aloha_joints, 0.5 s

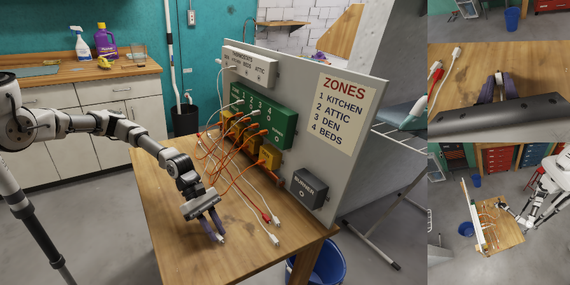R joints -55 67 106 118 112 39 8, 674 -229 20, 23 -72 -66, -95 -31 0, 22. Torso joints 607. Base. Camera 494 -615 585, 34 78 -52, 91 -40 0
[-0.964, 1.173, 1.857, 2.068, 1.948, 0.676, 0.139, 0.20, 0.607, 0.000, 0.000, 0.000]

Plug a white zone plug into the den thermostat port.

[-0.962, 1.165, 1.865, 2.057, 1.955, 0.667, 0.146, 0.00, 0.607, 0.000, 0.000, 0.000]
